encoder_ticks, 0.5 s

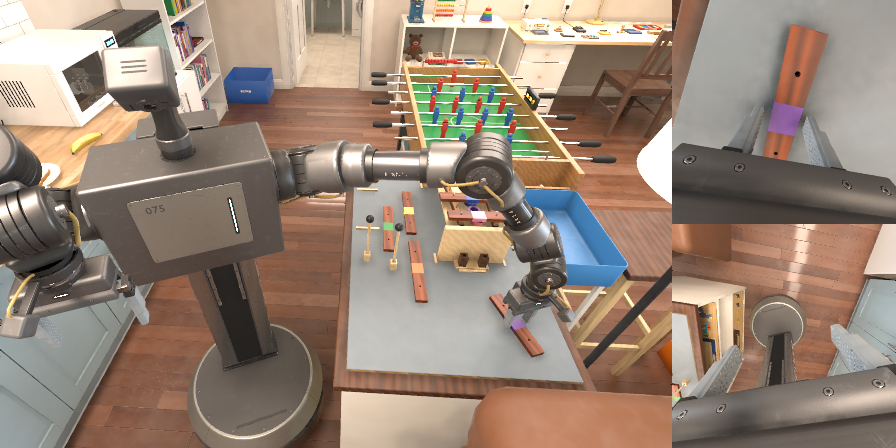R joints 140 25 -94 126 -76 46 -165, 358 -146 381, 0 0 -100, 0 -100 0, 110. L joints -62 131 -26 74 5 34 -54, 405 720 33, 0 0 -100, -5 -100 0, 50. Torso joints 746. Base. Camera 764 92 866, -70 24 -67, 33 95 0
3636,2337,984,3480,1189,2575,173,110,1344,3542,1754,2889,2099,2436,1432,50,746,0,0,2048

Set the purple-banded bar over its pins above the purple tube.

3636,2337,984,3480,1189,2575,173,110,1345,3542,1753,2891,2100,2435,1430,25,746,0,0,2048
